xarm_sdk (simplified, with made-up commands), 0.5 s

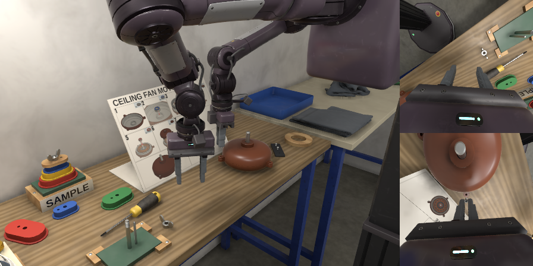R 439 28 93, 0 0 -100, -88 48 0, 8. L 303 300 131, 0 0 -100, 59 81 0, 49. Base. Camera -215 796 577, 64 -65 -41, -71 -70 1
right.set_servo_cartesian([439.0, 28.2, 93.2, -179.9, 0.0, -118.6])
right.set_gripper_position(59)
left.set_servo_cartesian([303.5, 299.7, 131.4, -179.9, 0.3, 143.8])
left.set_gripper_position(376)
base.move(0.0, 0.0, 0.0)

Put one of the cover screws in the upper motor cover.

right.set_servo_cartesian([440.0, 29.0, 61.1, -179.9, 0.0, -118.6])
right.set_gripper_position(0)
left.set_servo_cartesian([303.5, 299.6, 131.4, -180.0, 0.3, 143.7])
base.move(0.1, -0.1, 0.0)
